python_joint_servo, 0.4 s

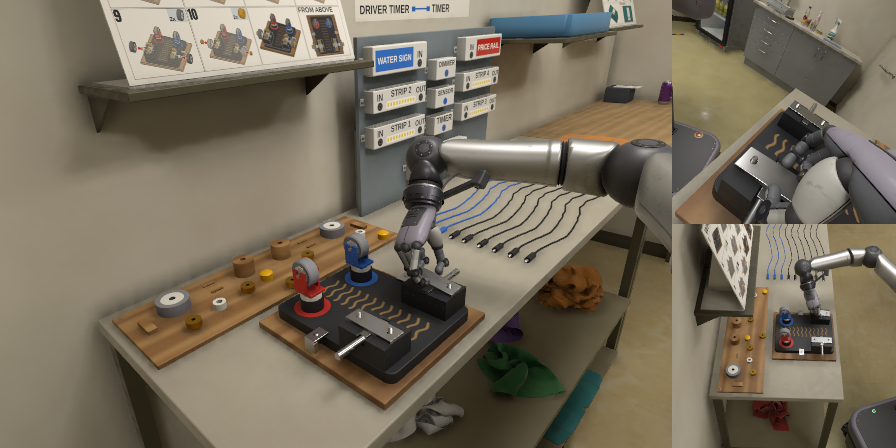R joints 112 84 67 85 -46 -94 -63, 376 -346 63, -36 11 -93, 31 95 0, 13, tips 15 21 91, 14 57 93, 5 37 53, -8 36 47. Torso joints 703. Base. Camera 247 249 426, 40 -82 -40, -91 -42 -5
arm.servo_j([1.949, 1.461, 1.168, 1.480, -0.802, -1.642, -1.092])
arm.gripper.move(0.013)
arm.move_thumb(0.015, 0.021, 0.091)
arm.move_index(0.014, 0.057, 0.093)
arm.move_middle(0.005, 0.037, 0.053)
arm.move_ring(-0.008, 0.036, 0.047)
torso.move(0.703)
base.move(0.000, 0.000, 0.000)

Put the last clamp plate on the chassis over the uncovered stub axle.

arm.servo_j([1.951, 1.460, 1.168, 1.490, -0.801, -1.635, -1.084])
arm.gripper.move(0.000)
arm.move_thumb(0.015, 0.031, 0.087)
arm.move_index(0.016, 0.045, 0.087)
